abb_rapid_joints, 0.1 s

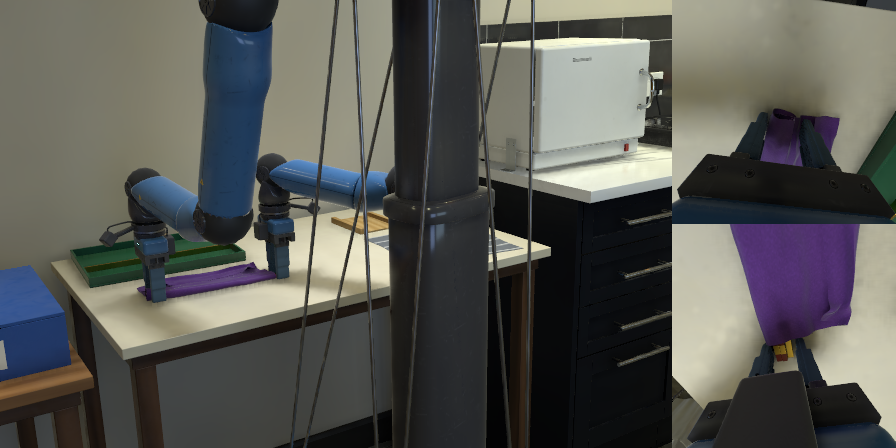R joints -21 3 95 1 -100 -55, 426 -76 13, -3 1 -100, 97 -23 -3, 33. L joints -4 10 87 0 -97 -101, 497 188 14, 0 0 -100, 97 -25 0, 46. Torso joints 722. Base. Camera -949 907 568, 74 -62 -26, -65 -76 -4
T_ROB_R: MoveAbsJ [-21.4,3.4,94.9,1.1,-99.6,-55.1], vmax, fine, tool0;
T_ROB_R: g_MoveTo 33.3;
T_ROB_L: MoveAbsJ [-3.8,9.9,87.0,-0.1,-97.0,-100.8], vmax, fine, tool0;
T_ROB_L: g_MoveTo 45.8;
Set_torso [722.2];
Set_base [0.0,0.0,0.0];

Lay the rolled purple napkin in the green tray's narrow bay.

T_ROB_R: MoveAbsJ [-21.3,3.5,94.6,1.3,-99.5,-55.3], vmax, fine, tool0;
T_ROB_L: MoveAbsJ [-3.9,9.6,87.5,-0.1,-97.1,-100.8], vmax, fine, tool0;
T_ROB_L: g_MoveTo 38.8;
Set_base [0.1,0.0,0.0];
